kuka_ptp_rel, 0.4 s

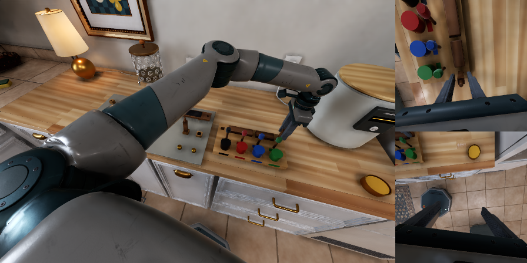R joints 158 78 -130 129 -63 103 -130, 370 -426 1226, 0 0 -100, 0 -100 0, 128. L joints 93 -2 -104 63 -81 78 -11, 676 -92 990, 0 0 -100, 97 25 0, 38. Torso joints 782. Base. Head 30 50. Camera 123 35 1503, 56 32 -77, 50 -87 0

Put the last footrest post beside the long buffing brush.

L: PTP_REL {A1 2.92, A2 0.34, A3 1.60, A4 0.61, A5 1.79, A6 2.61, A7 0.06}
